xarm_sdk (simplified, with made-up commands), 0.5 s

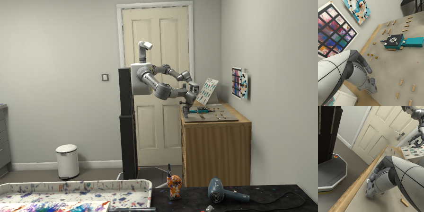R 423 -203 898, -1 5 -100, -20 98 5, 0, tips 18 40 122, 19 63 123, 7 47 76, -11 44 68. L 537 252 1023, 0 0 -100, -83 56 0, 6, tips 17 -35 122, 18 -67 124, 6 -47 80, -11 -43 71. Base. Camera 313 -2492 1437, -5 98 -18, 100 4 -4
right.set_servo_cartesian([422.5, -202.9, 897.9, 176.9, -0.1, -168.6])
right.set_gripper_position(0)
right.move_thumb(18.0, 40.2, 121.9)
right.move_index(18.8, 62.6, 123.3)
right.move_middle(6.9, 46.9, 76.1)
right.move_ring(-10.6, 43.5, 67.8)
left.set_servo_cartesian([537.2, 251.9, 1023.5, 179.9, 0.1, -124.0])
left.set_gripper_position(50)
left.move_thumb(17.0, -34.6, 122.1)
left.move_index(18.1, -67.3, 124.0)
left.move_middle(6.5, -46.5, 79.7)
left.move_ring(-10.5, -43.3, 70.8)
base.move(0.0, 0.0, 0.0)

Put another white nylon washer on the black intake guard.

right.set_servo_cartesian([422.4, -203.5, 907.3, 176.9, -0.1, -168.6])
right.move_thumb(17.9, 44.1, 120.5)
right.move_index(19.2, 57.6, 121.6)
right.move_middle(6.9, 47.0, 71.1)
right.move_ring(-10.6, 44.6, 62.8)
left.set_servo_cartesian([537.3, 251.7, 1023.4, 179.9, 0.1, -124.0])
left.set_gripper_position(45)
left.move_thumb(16.8, -35.1, 122.1)
left.move_index(18.0, -66.8, 123.8)
left.move_middle(6.3, -46.8, 80.0)
left.move_ring(-10.6, -43.2, 70.6)
base.move(-0.2, -0.2, 0.0)
